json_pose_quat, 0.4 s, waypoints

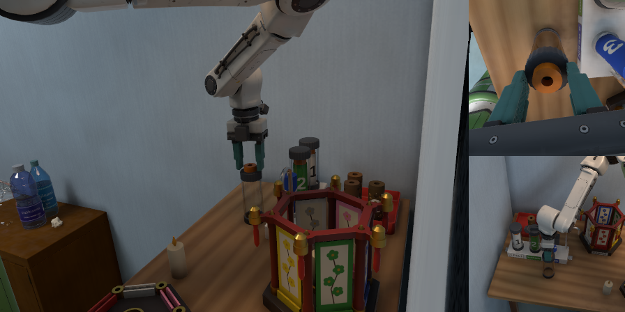R 469 448 165, 0 0 -100, 99 -11 0, 48. Base. Camera 701 -395 490, -29 90 -32, 96 28 -9
{"arm": {"position": [0.469, 0.448, 0.165], "rotation": [0.000, 0.747, 0.665, 0.000], "gripper": 0.048}, "base": [0.000, 0.000, 0.000]}

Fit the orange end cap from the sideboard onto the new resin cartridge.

{"arm": {"position": [0.469, 0.448, 0.166], "rotation": [0.000, 0.747, 0.664, -0.001], "gripper": 0.008}}
